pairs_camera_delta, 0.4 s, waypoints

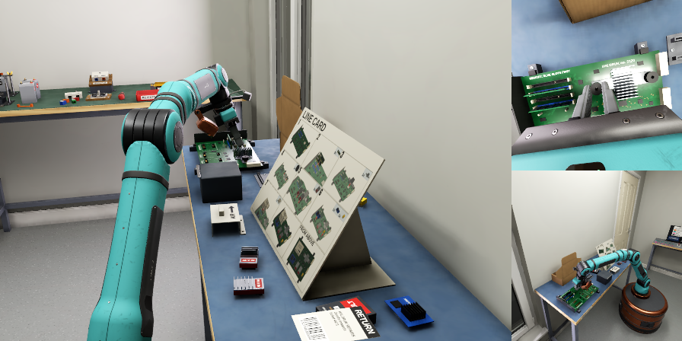R -57 -98 1702, 37 86 36, 21 30 -93, 19. Base. Camera 1422, -2 -94 -35

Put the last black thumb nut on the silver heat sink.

position x=+1 y=+2 z=+2 rotation rx=+0.0 ry=+0.1 rz=-0.2 grip=-19 | base forward=+0 left=+0 turn_left=+0.0
